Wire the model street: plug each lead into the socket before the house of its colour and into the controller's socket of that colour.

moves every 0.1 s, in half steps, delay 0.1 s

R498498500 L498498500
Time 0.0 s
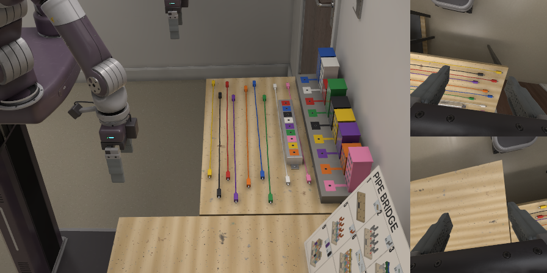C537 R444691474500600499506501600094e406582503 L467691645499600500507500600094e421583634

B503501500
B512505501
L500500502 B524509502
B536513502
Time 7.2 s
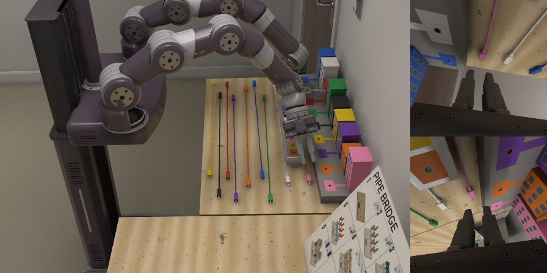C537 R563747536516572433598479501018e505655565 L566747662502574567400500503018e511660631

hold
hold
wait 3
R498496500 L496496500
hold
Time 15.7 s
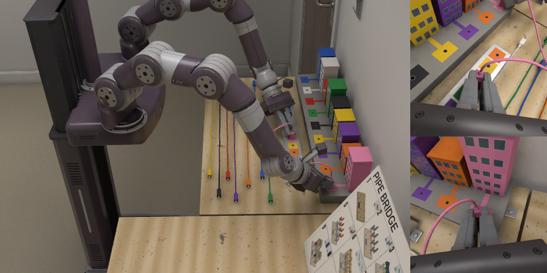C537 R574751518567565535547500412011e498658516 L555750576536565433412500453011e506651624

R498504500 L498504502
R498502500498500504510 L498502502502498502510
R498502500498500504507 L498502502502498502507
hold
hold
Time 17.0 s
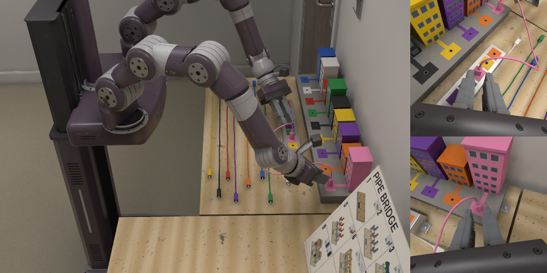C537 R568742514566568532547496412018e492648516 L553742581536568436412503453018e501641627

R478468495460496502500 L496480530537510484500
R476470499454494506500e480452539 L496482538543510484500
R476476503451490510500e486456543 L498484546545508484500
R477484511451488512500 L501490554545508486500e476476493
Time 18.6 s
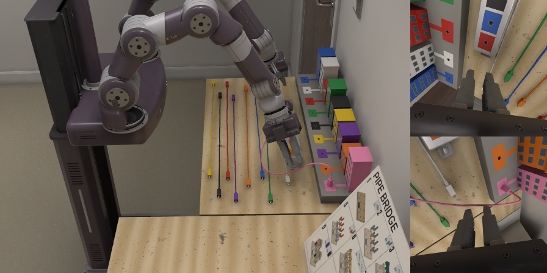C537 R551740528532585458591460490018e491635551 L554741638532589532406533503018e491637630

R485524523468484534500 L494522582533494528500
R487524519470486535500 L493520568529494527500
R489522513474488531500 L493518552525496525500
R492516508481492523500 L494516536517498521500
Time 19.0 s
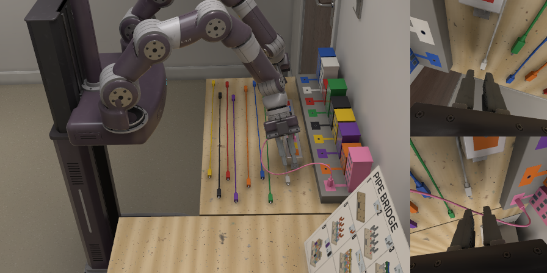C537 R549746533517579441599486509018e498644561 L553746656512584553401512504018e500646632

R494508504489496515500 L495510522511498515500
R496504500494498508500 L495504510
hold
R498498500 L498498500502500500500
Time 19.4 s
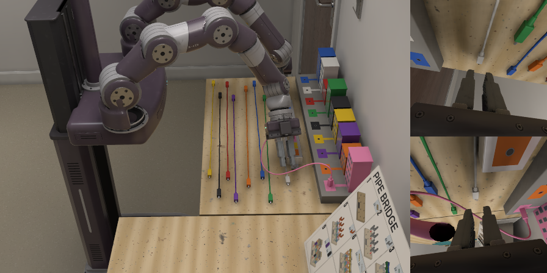C537 R548748534509574434599500513018e501650564 L552749661502579561400500503018e504652632

L498498500
R498498500500500500503
R500508496 L498508500
R500520494 L500522502
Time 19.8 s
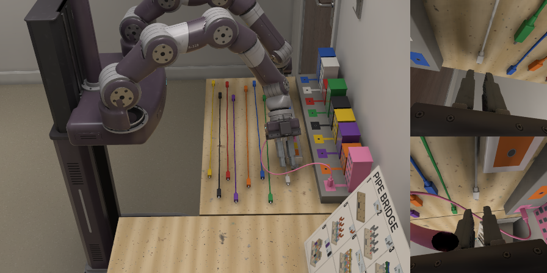C537 R548748534509574433599500514021e501650565 L552749661502579562400500503018e504653632

R500530494502502498500 L500532504500502500500
R500536494 L500536506
R498532494 L500530504
R498524496 L498524502
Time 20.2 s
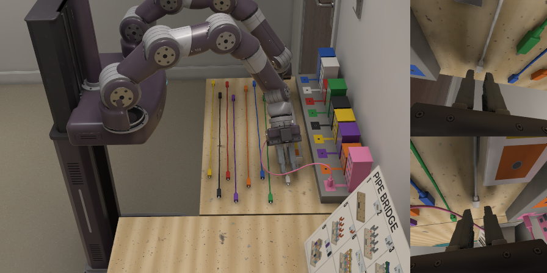C537 R548755533508574434599500512021e503655564 L553755662502579562400500504018e506658633

R498516498500500500500 L498514502
L498506502
R498502500 L498500500
R498500500
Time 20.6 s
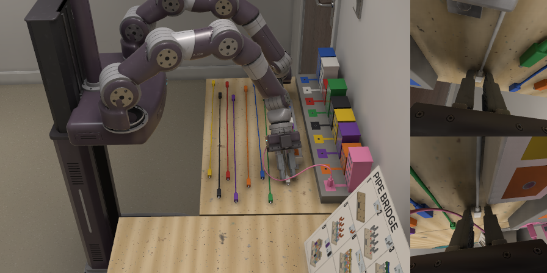C537 R548759532508574434599500512021e504658564 L553759663502579562400500504018e507661633

R498498500500500500479 L498498500500500500482
hold
hold
L498498500
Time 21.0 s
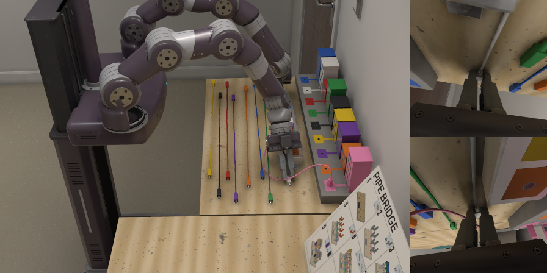C537 R548759533508574434599500512011e504658564 L553759662502579561400500504011e507661633

hold
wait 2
R499476510506500494500 L500484498496498492500
R501452522513500487500 L504468494491498484500
R500436534521500479500 L506456492485496475500
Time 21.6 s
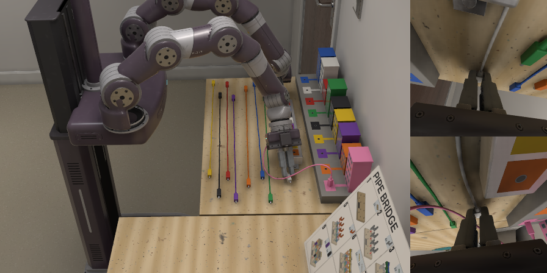C537 R549756534511576436599496513011e503656564 L553757662505580560400504503011e507659633

R500432544529502473500 L512454491480492469500
R503434552535504472500 L521458487476490465500
R505442556538504470500 L525464485472490463500
R505448560542504470500 L529470485470490460500
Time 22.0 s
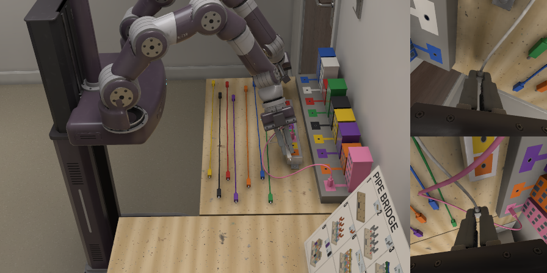C537 R549742544527584454596474508011e494639563 L557748660522585547404528495011e500647636

R501454564543504472500 L529474483468490462500
R499458564545504474500 L531476484466490464500
R499464564545506476500 L533480484464488466500
R499472566547506480500 L533484484462488468500
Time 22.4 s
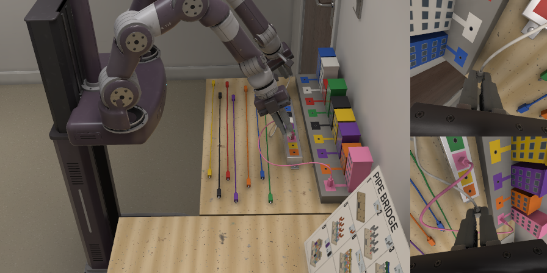C537 R550732558544587480588453493011e483628560 L564743656543586528416549477011e494642640

R497478566549506484500 L531488482459488472500
R497484566549506488500 L531490482457488476500
R497490564551506491500 L529490483455488478500
R499498562550508497500 L527494483453488482500
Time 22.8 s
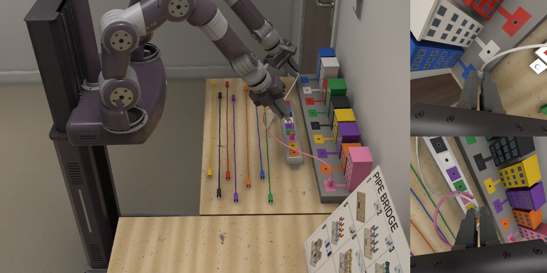C537 R550729572554584507582450471011e475627558 L571741652557582507430553453011e490643645

R499504558548508500500 L525496483453490486500
R503512556548508504500 L521500485452490490500
R503522552548510508500 L519502487450488493500
R508530548546510510500 L513504487450490497500
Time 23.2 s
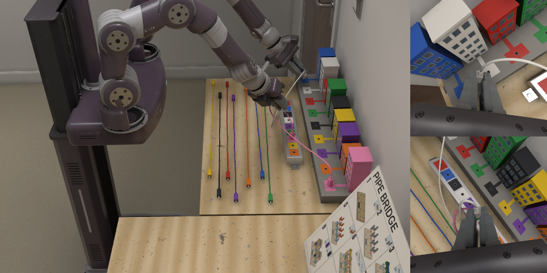C537 R550731585554577533579465450011e475631557 L576741649565574484440538430011e493645651

R510536545543510512500 L509504488452492500500
R512538537539512514500 L504504492456492500500
R513538529533510512500 L502504494462492502500
R509530520524508509500 L500502496472494501500
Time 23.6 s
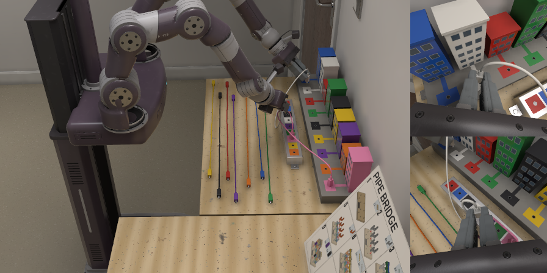C537 R553739594551570551576490436011e484640558 L579742647567565464445510417011e498649657

R507520512516504505500 L498500496482496501500
R502510506508502502500
L496498498498500500500
R498498500 L496500500
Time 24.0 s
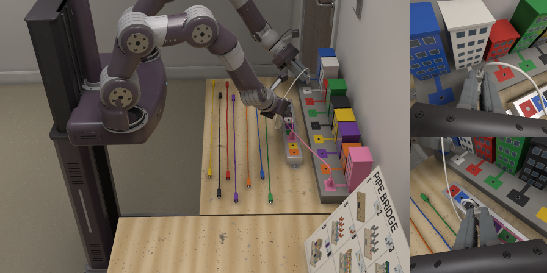C537 R554743597550566556575500433011e488646558 L579742646567561458447500415011e499651660

hold
R500496500
R498484498
R498472496
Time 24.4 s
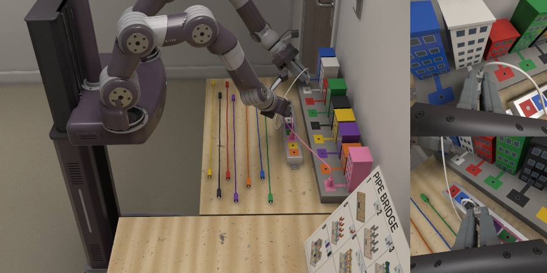C537 R555742597550566556575499433011e488646558 L579742646567561458447500415011e499652660

R498462498
R498456500
R504462506
R511472513
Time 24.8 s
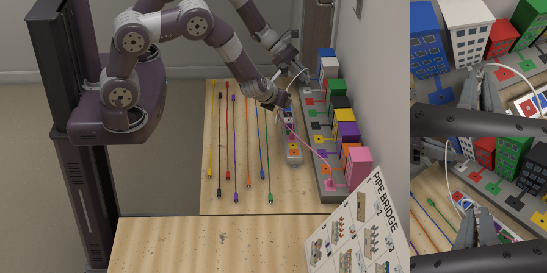C537 R555734597551566556574499433011e486640558 L578742646567561458447500415011e499652660

R511484513
R510490509
hold
hold
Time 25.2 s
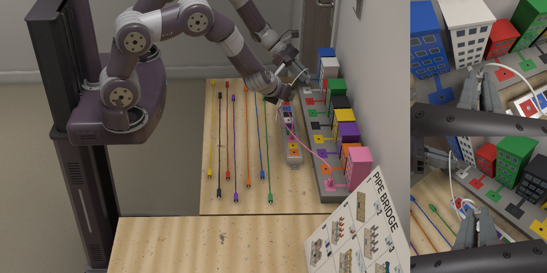C537 R558731599550566556575499433011e486638559 L579742646567561458447500415011e499652660

R498498498
hold
R498502498
R502512498
R506526498
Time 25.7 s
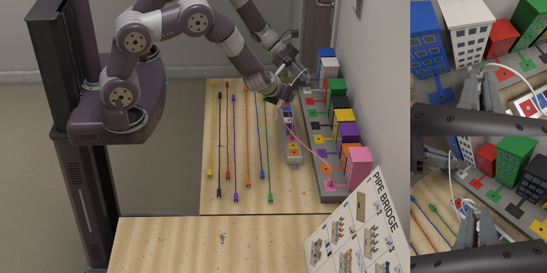C537 R558732599550566556575499433011e486638559 L579742646567561458447500415011e499652660

R504538498
R500546498
R500542498
R498534498
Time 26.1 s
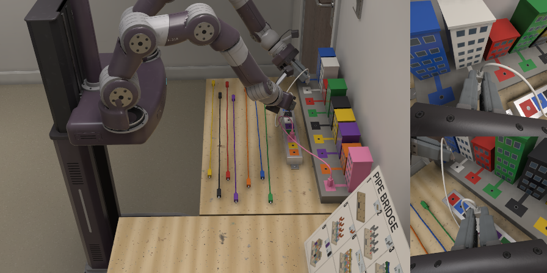C537 R559741599550566556575500434011e489645559 L579742646567561458447500415011e499652660

R498520498
hold
hold
hold
R492502500 L500502498
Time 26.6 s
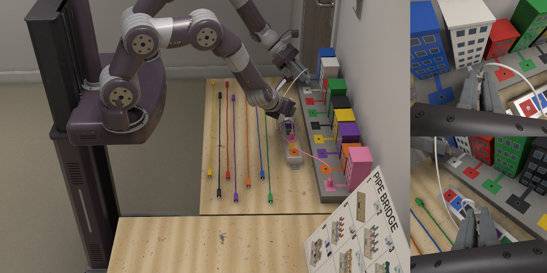C537 R559745599550566556575499433011e491649560 L579742646567561458447500415011e499652660

R488506499 L500508496
R488508497498500500500 L498514496
R492510498 L498514496
R494508498 L498512496
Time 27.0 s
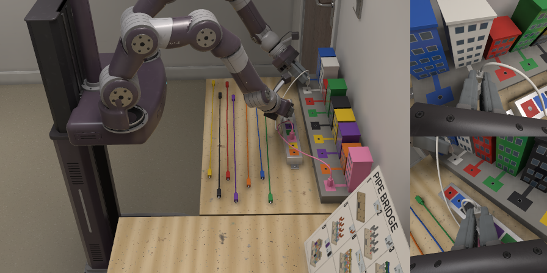C537 R557746599550567555575499433011e490649560 L579745646567561458447500415011e500653660

R496506498 L498510498
R498508498 L498508500
R498510500 L498510500
R498514500 L498514498
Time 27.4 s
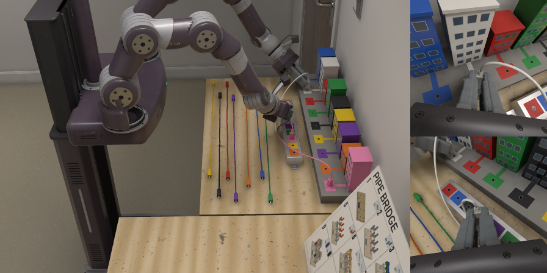C537 R557748599550567555575499433011e491651560 L579747645567561458447500415011e501656660

R498518500 L500518498
R498524500 L500524498
R500530500 L500528498
R500528500 L500522498
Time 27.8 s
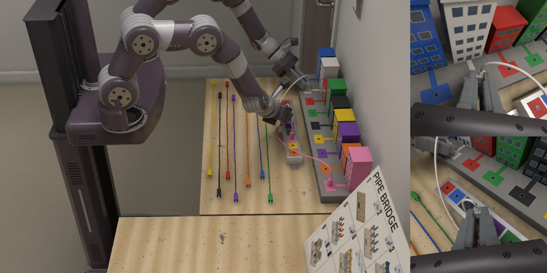C537 R557751599551566556575498433011e492653560 L579750646568561458447500415011e502659660

R498520500
R498510500 L498510498
R498500500 L498500498
R498498500 L498496498
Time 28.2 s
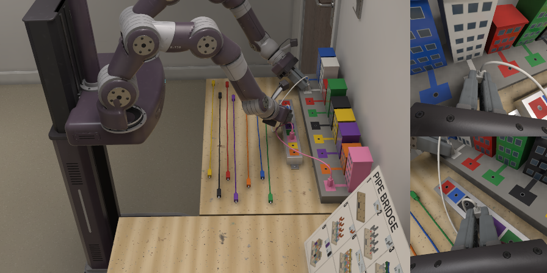C537 R557751599551565556575499433011e492654560 L579750646568560458447500415011e502659660

L498498498
R498504500 L498502498
R498508500 L498508498
hold
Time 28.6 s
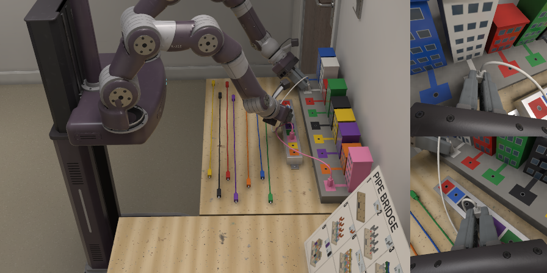C537 R557751599550566555575499433011e492653560 L579750645567561458447500415011e501658660

hold
R498506500 L498504498
R498502500498500502510 L498502498500500502510
R498502500498500502507 L498500498500500502507
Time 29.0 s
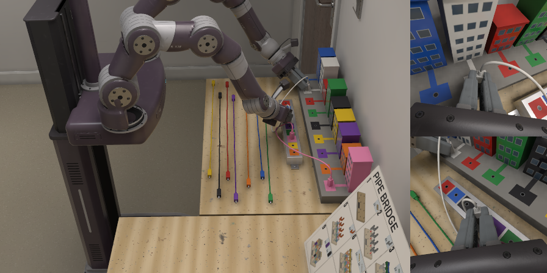C537 R557751599551566556575499433011e492654560 L579750645568561458447500415011e502659660

hold
hold
R496496498 L496496500
R492490494 L492490504
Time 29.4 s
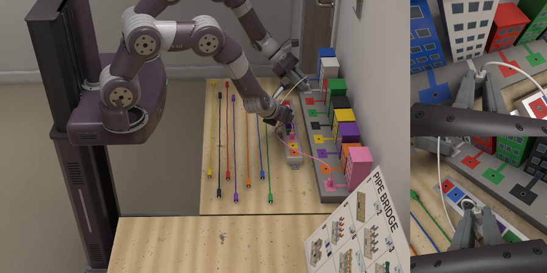C537 R557752599550567555575499433018e492653560 L579751645567561458447500415018e501658660

R489480487 L484480507
R483462481 L475464511
R479450477498500498500 L471450515502500500500
R479454475490498495500 L471448517512500499500
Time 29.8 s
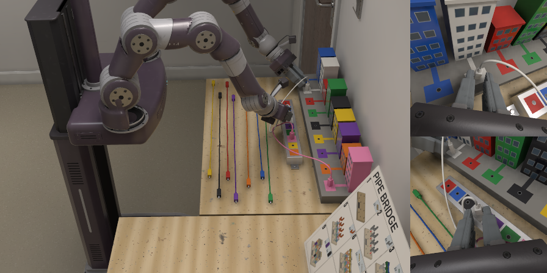C537 R555747596550567555575499433018e489649558 L576747647567561458447500415018e499654661

R481464473478496493500 L473450517526500499500
R484468463468494492500 L469452512536502500500
R483466449460494490500 L466452508544504502500
R479470433454494492500 L462458500550506505500
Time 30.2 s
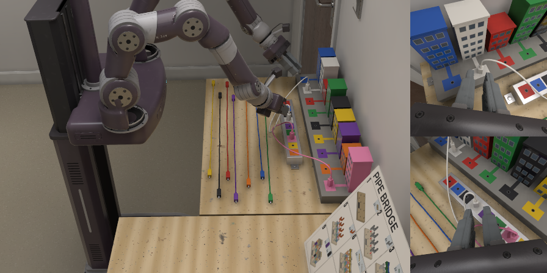C537 R551739590552572546576486437018e482639557 L570736651568567469447515416018e491641658

R480478421450494493500 L460468492552510507500
R483488411450496497500 L463484486554514511500
R483498405448498501500 L463496482551516515500
R483504401448498507500 L463506480549518519500
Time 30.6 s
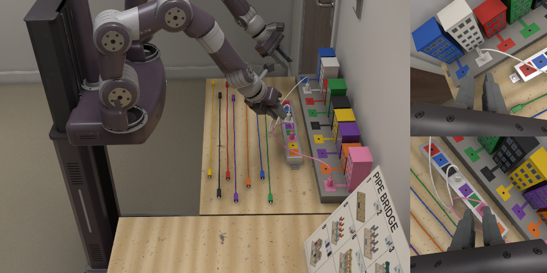C537 R547734574554581521578462450018e473632555 L562729650563577492440542432018e480633649

R481510401449498511500 L465514478547520522500
R479516401451500518500 L465522480547520524500e508504462
R479520405455500522500 L465528482545520528500
R479522409457498526500 L463530484540518532500
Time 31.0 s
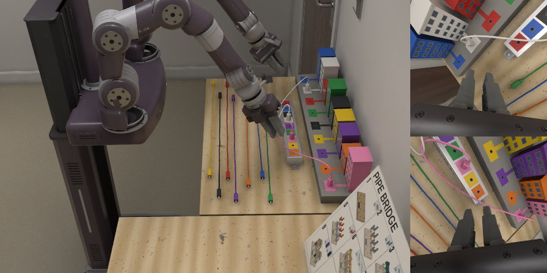C537 R543736552547588491582453467018e473629553 L554733646551585513425552459018e478632641

R478524413457498528500e542514496 L465532488538518534500e521502479
R480524419460498532500e520514501 L468532490538518534500e538522462
R480524425462496534500 L468532492538516536500
R480526431466496536500 L472532497536514538500
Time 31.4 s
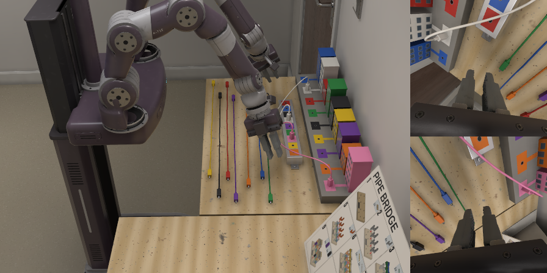C537 R538741534528589465592464482018e482632552 L547740643533588534409539486018e485635632

R483526439468496538500 L476532499534512540500
R487524449472496537500 L480526499530510536500
R488522461476496531500 L484522499524508531500
R489514473483496521500 L490514499517506523500
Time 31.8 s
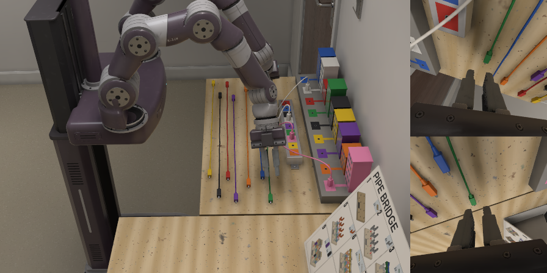C537 R535746520505584446599488491018e492640551 L542746643512583554401513502018e494643624

R493508486489496513500 L494508502511504515500
R496502494494498508500
L498500502502500502500
R498498502500500500500
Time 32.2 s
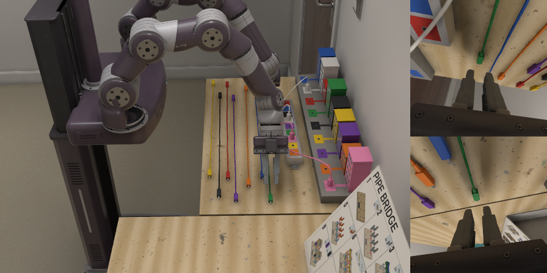C537 R533748516496579439600500494018e496645551 L541749643504579562400500506018e498649621

hold
R498502500 L498500500
R498512496 L500510502
R498524494 L500524504
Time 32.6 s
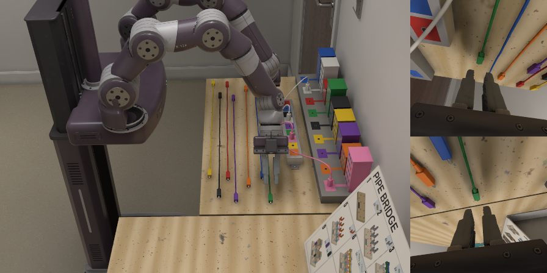C537 R533749516496579439600500494018e496645551 L541749643503579562400500506018e498649621

R498534496 L500532506
R498538496500502500500 L500536506
R498530496 L498530506
R498520498 L498520504
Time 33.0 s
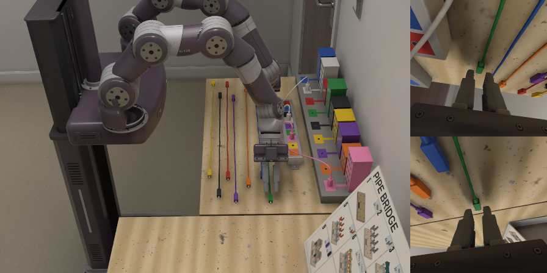C537 R533756515495579439600500493018e499651551 L541756644503579562400500506018e501655621

R496512500 L498512502
R498504500
L498500500
hold
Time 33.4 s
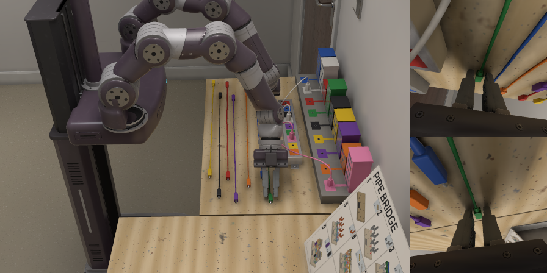C537 R533759515495579439600500493018e500654550 L541759644503579562400500506018e501657621

R498498500500500498482 L498500502498500500482
Re510498503
hold
hold
